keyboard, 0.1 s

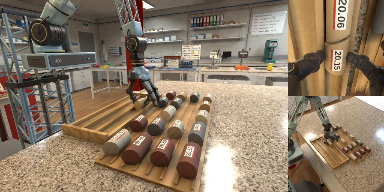R -26 242 791, 3 100 -3, 90 -4 -42, 39, tips 0 -32 176, 30 94 177, 0 30 178, -30 95 176. Base. Camera 301, -1 27 96, 100 3 0

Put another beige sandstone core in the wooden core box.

> d1 f2 x15
